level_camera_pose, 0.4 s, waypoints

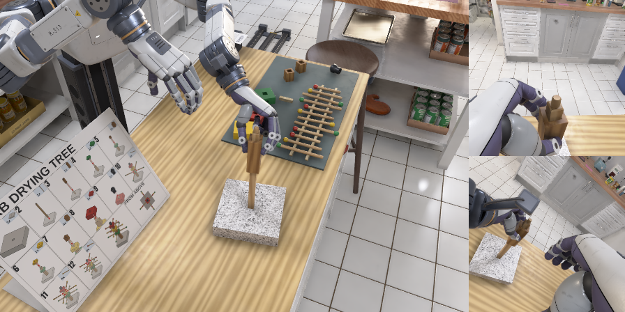R -117 501 678, -1 100 1, 91 1 -42, 80, tips 15 -1 124, 21 95 125, 4 94 125, -12 95 122, -28 94 107. L 50 637 669, -10 75 -65, -99 1 17, 24, tips 15 -27 124, 23 -66 125, 5 -66 125, -11 -43 56, -22 -42 51. Base. Camera 882, 0 70 71, 100 -1 0
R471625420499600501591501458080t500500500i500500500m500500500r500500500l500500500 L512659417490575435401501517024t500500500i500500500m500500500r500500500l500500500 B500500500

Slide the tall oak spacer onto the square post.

R471625420499600501591501458081t501500499r500499500l500501500 L512694417490575435402502518009t501485496i499506498m500509497
